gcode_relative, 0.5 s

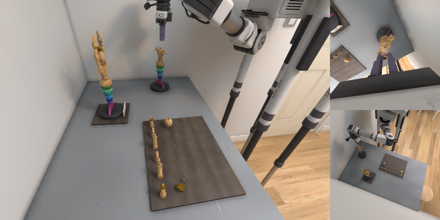R 606 -183 301, 0 -1 -100, -25 -97 1, 16. Base. Camera 679 697 495, -9 -79 -60, -100 9 3

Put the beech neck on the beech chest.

G91 G1 X7.5 Y-6.5 Z-26.0 A0.0 B0.0 C0.0 S9.7
